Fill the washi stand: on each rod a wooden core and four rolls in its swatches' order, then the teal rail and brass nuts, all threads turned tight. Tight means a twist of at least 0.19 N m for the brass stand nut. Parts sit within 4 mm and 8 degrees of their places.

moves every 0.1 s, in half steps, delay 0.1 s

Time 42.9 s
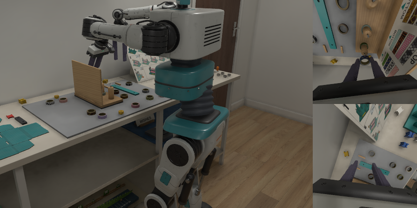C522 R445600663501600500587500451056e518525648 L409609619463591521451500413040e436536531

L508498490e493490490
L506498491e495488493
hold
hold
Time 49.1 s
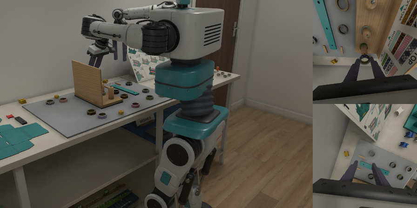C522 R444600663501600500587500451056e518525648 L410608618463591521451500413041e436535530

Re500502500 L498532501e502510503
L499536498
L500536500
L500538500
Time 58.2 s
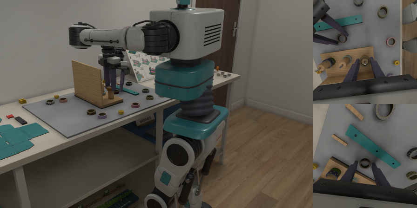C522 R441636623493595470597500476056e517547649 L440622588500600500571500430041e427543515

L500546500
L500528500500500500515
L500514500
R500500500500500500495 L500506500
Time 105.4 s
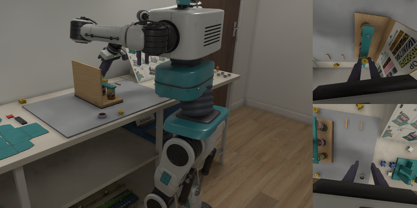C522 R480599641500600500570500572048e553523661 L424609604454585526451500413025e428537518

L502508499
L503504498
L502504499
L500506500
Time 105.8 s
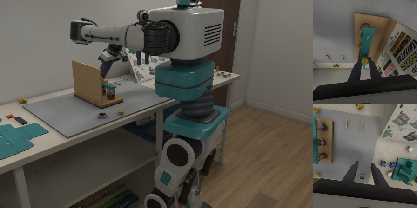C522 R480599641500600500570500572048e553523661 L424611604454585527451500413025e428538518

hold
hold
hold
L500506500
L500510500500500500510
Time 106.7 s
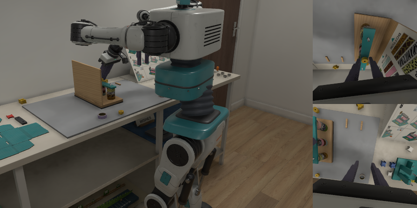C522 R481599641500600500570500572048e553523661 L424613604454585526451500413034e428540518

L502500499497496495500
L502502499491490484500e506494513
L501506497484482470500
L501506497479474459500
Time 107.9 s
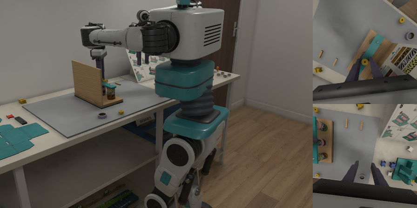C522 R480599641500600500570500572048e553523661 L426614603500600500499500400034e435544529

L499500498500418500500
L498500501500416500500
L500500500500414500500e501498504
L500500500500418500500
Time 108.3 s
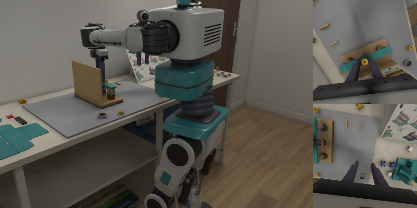C522 R480599641500600500570500572048e553523661 L425614603500600500559500419034e435544529

L500500500500434500500
L500500500500452500466
L500500500500474500500
hold
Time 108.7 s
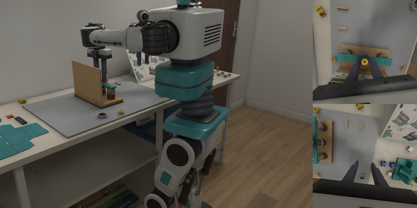C522 R481599641500600500570500572048e553523661 L425614603500600499588500453034e435544529

hold
hold
L502500499500500500500
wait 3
L502500499500508500500
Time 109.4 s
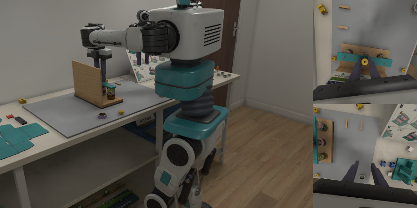C522 R480599641500600500570500572048e553523661 L425614603500600500589500454025e435544529

L502500499500544500500
L502502499500582500500e499496498
L502502499500600500500
L502500499500604500500
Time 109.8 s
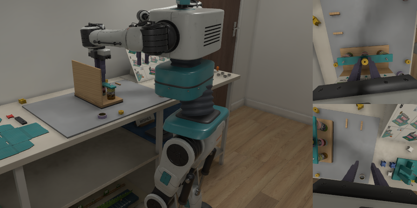C522 R480599641500600500570500572048e553523661 L425614603500600500570500429025e435544529

L502500499500604500500
L502502499500604500500e498492497
L502502499500604500500
L502502499500604500500
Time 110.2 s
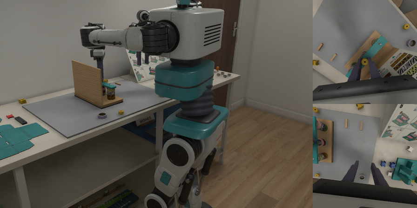C522 R480600641500600500570500572048e553523661 L425614603500600500499500400025e434543528

L502500499500602500500
L502500499500602500500
L502500499500602500500
L502500499500602500500e499496503
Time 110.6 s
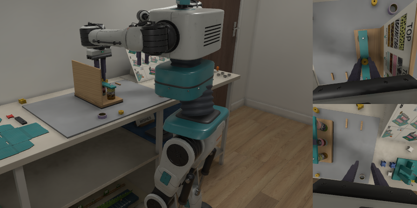C522 R480600641500600500570500572048e553523661 L425614603500600501428500430025e434544528

L502500499498602501500
L502500499498602501500
L502500499500602500500e499498503
L502500499500602500500
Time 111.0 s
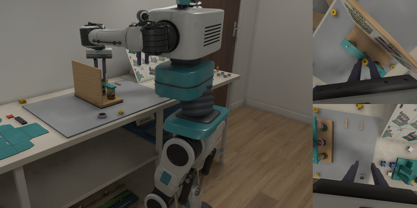C522 R480599641500600500570500572048e553523661 L425614603500600501400500501025e434543528

L502500499500602500500
L502500499500602500500
L502500499500602500500e501494504
L502500499500602500500
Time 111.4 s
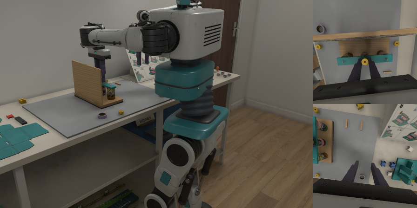C522 R480600641500600500570500572048e553523661 L425614603500600501430500571025e434544528

L502500499500602500500
L502500499500602500500
L502500499500602500500e501498502
L502500499500602500500
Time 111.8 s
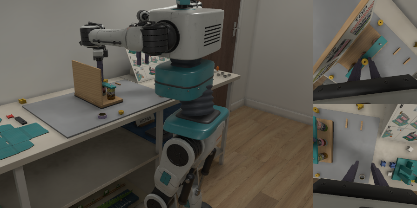C522 R480599641500600500570500572048e553523661 L425614603501600500501500600025e434543528

L502500499500602500500
L502500499500602500500
L502500499500602500500e499492503
L502500499500596500510
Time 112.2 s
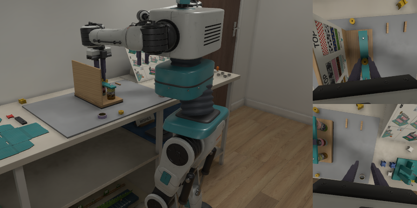C522 R480600641500600500570500572048e553523661 L425614603500600500571500570025e435543529

L502500499500558500509
L502500499500520500500
hold
hold
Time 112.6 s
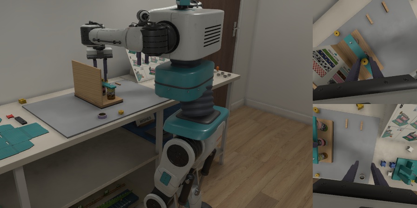C522 R480599641500600500570500572048e553524661 L426614603500600500595500531035e434542529

hold
hold
hold
L500500500500476500500
L500500500500450500500
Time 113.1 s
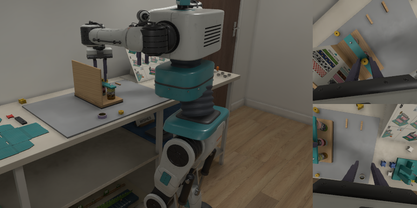C522 R481599641500600500570500572048e553524661 L425614603500600500594500534034e434542529

L500500500500426500500
L500502500500406500500
L500502500500396500500e500500500
L500500500500394500500
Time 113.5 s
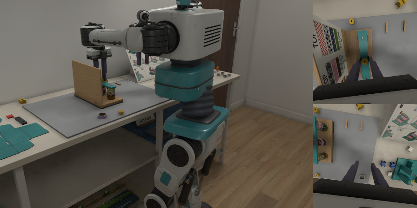C522 R480599641500600500570500572048e553523661 L425615603500600500548500587034e434543528

L500500500500394500500
L500500500500394500500e499494498
L500500500500394500500
L500498500500394500500
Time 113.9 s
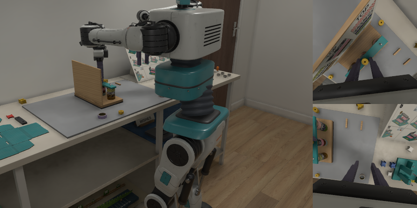C522 R481600641500600500570500572048e553523661 L425614603500600500479500598034e434543528

L500500500500394500500
L500500500500396500500
L500500500500396500500e501496504
L500500500500394500500
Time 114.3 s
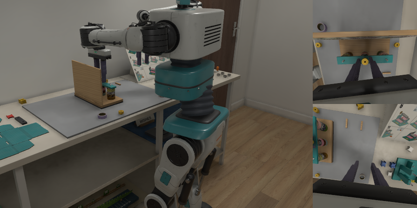C522 R480599641500600500570500572048e553523661 L425615603500600500410500544034e434543528

L500500500500394500500
L500502500499394498500
L500500500500394500500e501500502
L500500500500394500500
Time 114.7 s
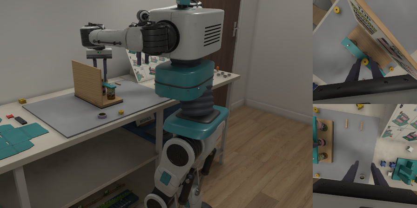C522 R480599641500600500570500572048e553523661 L425615603500600500403500474034e434544528

L499498498500394500500e499494498
L500500500500396500500
L500500500500396500500
L502500499500394500500
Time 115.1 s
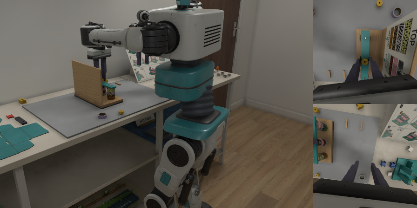C522 R480599641500600500570500572048e553524661 L425614603499600500452500412034e434543529

L500500500500394500500e501496502
L500500500500394500500
L500500500500394500500
L500502500500398500500
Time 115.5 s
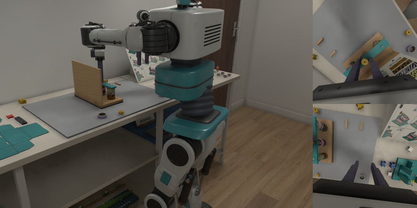C522 R481599641500600500570500572048e553523661 L425614603500600499531499405034e435543529

L500500500501418502500
L500500500501442502500
L500500500500468500500
hold
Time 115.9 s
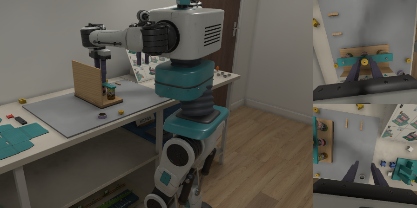C522 R481599641500600500570500572048e553523661 L425615603499600499576500435034e435544529

hold
L500500500500500500466
hold
hold
hold
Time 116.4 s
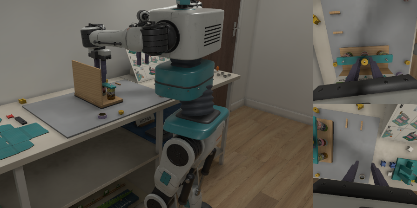C522 R480599641500600500570500572048e553523661 L425615603500600499578500437029e435545529

hold
hold
L502500499500504500500
L502500499500524500500e498490497
L502500499500548500500
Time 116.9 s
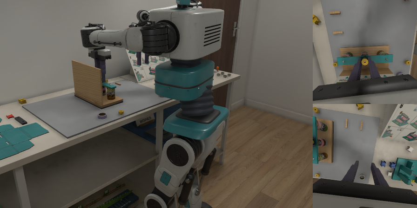C522 R480600641500600500570500572048e553523661 L425615603499600500577500436025e435544529

L502500499500574500500
L502500499499596498500
L502500499499604498500
L502500499500604500500
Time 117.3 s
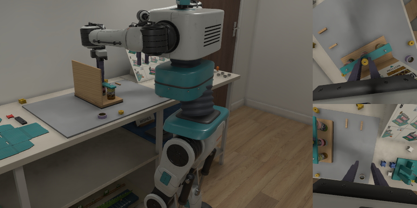C522 R480599641500600500570500572048e553523661 L425615603499600500534500406025e434544529

L499500498500606500500e498492497
L500500500500606500500
L500500500500606500500
L498500501500606500500
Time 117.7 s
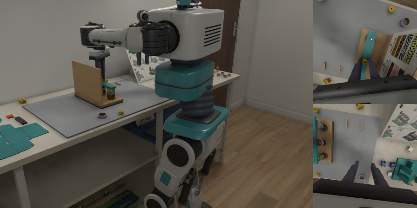C522 R481600641500600500570500572048e553524661 L425615603500600500455500411023e434543528

L498500501500606500500
L500500500500606500500e500496500
L501500502500606500500
L501500502500606500500
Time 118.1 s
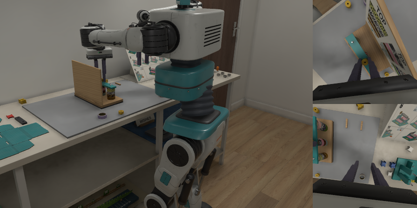C522 R480599641500600500570500572048e553523661 L425615603500600500404500471023e434544528

L501500502500606500500e501498502
L501500502500606500500
L501500502500606500500
L503500501500606500500
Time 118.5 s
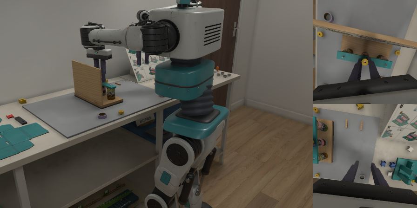C522 R480599641500600500570500572048e553523661 L425615603500600500419500558023e434544528

L503500501500606500500e499492498
L503500501500606500500
L503500501500606500500
L504500499500606500500
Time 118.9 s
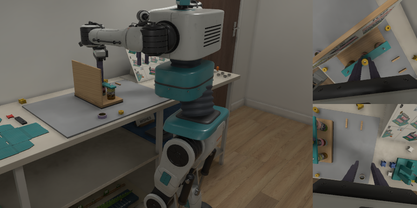C522 R480600641500600500570500572048e553524661 L425615603500600500476500597023e434543528

L504500499500606500500
L504500499499606498500e503498501
L503500498499606498500
L503500498500602500500
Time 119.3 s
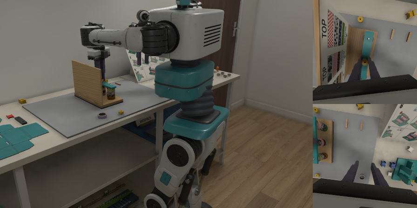C522 R480599641500600500570500572048e553523661 L425615603500600500554500584023e435543529

L503500498500584500500
L503500498499560498511e500492500
L502500496499532498500
hold
